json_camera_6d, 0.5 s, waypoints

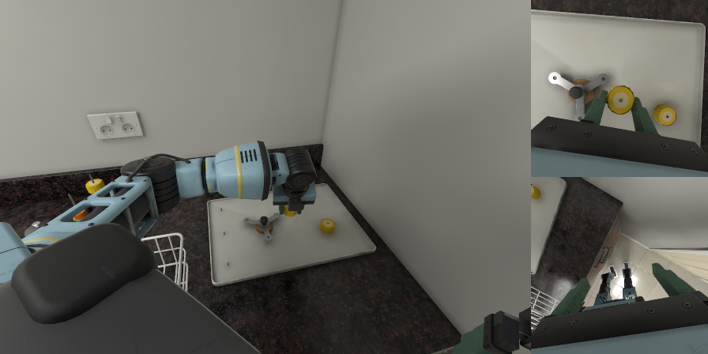R 235 189 193, 12 72 69, 82 32 -47, 110. L 75 99 713, 0 57 82, 100 -3 2, 43. Base. Head 35 34. Camera 554, 0 -83 -56
{"right": {"position": [0.235, 0.189, 0.193], "rotation": [0.560, -0.620, 0.549, 0.820, 0.321, -0.475], "gripper": 0.110}, "left": {"position": [0.075, 0.099, 0.713], "rotation": [-0.033, -0.819, 0.573, 0.999, -0.027, 0.020], "gripper": 0.043}, "base": [0.000, 0.000, 0.000], "head": [0.609, 0.595]}

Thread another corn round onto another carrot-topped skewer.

{"right": {"position": [0.235, 0.189, 0.193], "rotation": [0.560, -0.620, 0.549, 0.820, 0.320, -0.475], "gripper": 0.110}, "left": {"position": [-0.046, 0.072, 0.684], "rotation": [-0.033, -0.817, 0.576, 0.999, -0.024, 0.023], "gripper": 0.033}, "base": [0.000, 0.000, 0.000], "head": [0.608, 0.595]}
